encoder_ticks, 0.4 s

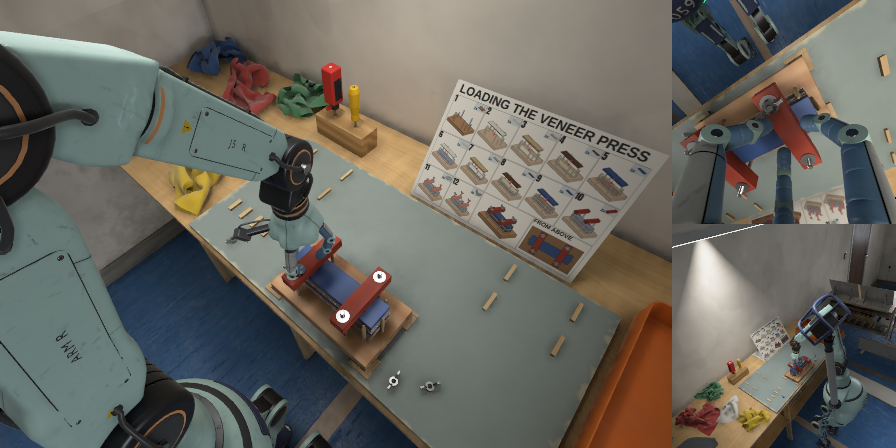R joints -9 0 132 -2 40 -16, 311 48 156, 0 0 -100, 90 44 0, 39, tips 0 -23 145, 26 15 146, -25 15 146. Torso joints 262. Base. Camera 91 -270 741, 43 43 -79, 64 -76 -7
1950,2051,3548,2025,2498,1868,39,0,-23,145,26,15,146,-25,15,146,262,0,0,2048

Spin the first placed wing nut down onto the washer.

1944,2013,3573,2022,2511,1874,45,0,-33,147,26,15,146,-26,15,146,262,0,0,2048
